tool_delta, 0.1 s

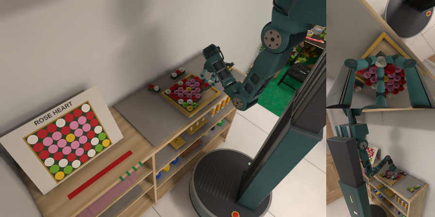R 267 865 954, 1 100 0, -58 1 -82, 25, tips 0 -20 152, 19 11 152, -18 10 152. Base. Camera 1731, 0 76 65, 100 0 0

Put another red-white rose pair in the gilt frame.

R492521504499499494485t500514494i481489490m519490490 B500500500
